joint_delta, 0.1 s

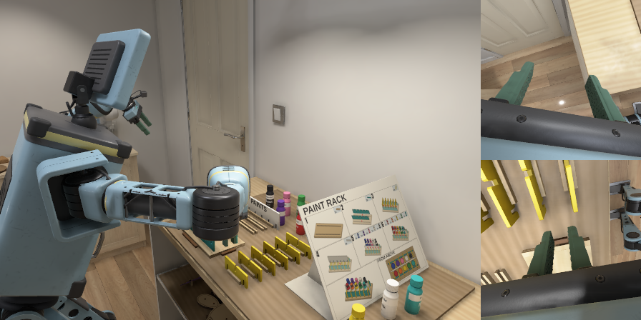R joints 118 59 -101 119 -92 82 -30, 433 -272 89, 0 0 -100, -100 0 0, 20. L joints 115 86 -53 130 -90 93 13, 414 396 339, 57 0 -82, -41 -86 -29, 70. Torso joints 424. Base. Camera -34 -1067 651, 52 80 -30, 84 -55 -1

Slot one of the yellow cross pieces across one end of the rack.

R494577499520489503444500 B500500500
